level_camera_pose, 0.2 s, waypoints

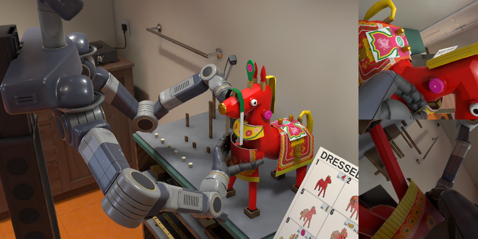R 174 633 1082, 86 -28 43, -45 0 89, 96, tips 16 -22 117, 21 116 118, 4 112 123, -13 112 119, -28 106 101. L 153 552 1136, -23 5 -97, -87 -46 18, 0, tips 15 -40 124, 23 -54 126, 7 -53 125, -10 -41 57, -21 -40 52. Base. Camera 832, -2 44 90, 100 4 0
R543658520586472543455500589096t500500500i500500500m500500500r500500500l500500500 L538638534477505403413454518000t500500500i500500500m500500500r500500500l500500500 B500500500

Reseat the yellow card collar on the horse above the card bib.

R543658520586475544454500589096t498504501i500492504m500495501r500495502 Lt501491497i499505499m500503499l500499499
